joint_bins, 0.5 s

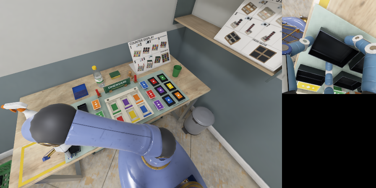R joints -64 48 -9 96 12 38 51, 325 414 36, -1 -1 -100, 100 -5 -1, 71, tips 0 -43 146, 38 22 146, -38 22 146. Torso joints 544. Base. Camera 5 117 779, 52 -28 -81, -47 -88 0

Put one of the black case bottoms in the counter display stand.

140 104 126 148 124 133 115 102 128 128 128 128 128 128 128 128 128 128 128 128 128
